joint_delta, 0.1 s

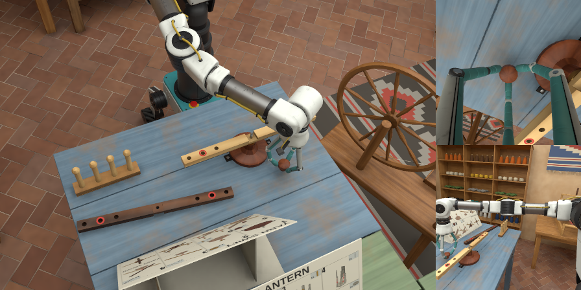R joints 87 11 -76 38 -105 91 30, 729 -59 40, 0 0 -100, -100 6 0, 31, tips 0 -22 198, 20 11 199, -19 11 199. Torso joints 275. Base. Camera 1230 -629 1187, -47 30 -83, 47 88 5

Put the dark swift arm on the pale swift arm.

R498480498482497494503485t500514496i481488493m520489493 B500500500
